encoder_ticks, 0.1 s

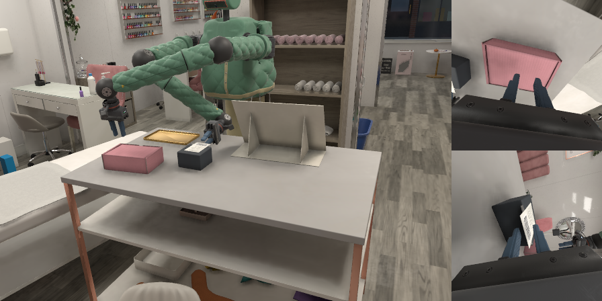R joints 92 -6 -130 108 11 -100 43, 673 221 79, 98 8 -21, 21 2 98, 26. L joints 97 9 -112 59 115 -81 57, 949 -34 175, -17 -4 -98, 21 -98 0, 30. Torso joints 724. Base. Camera 2005 1186 671, -79 -50 -36, -52 85 -4
3090,1977,570,3272,2173,907,2534,26,3151,2156,769,2720,3360,1131,2691,30,724,0,0,2048

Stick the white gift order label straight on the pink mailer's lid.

3092,1978,572,3274,2175,907,2533,4,3151,2156,769,2720,3360,1131,2691,30,723,0,0,2048
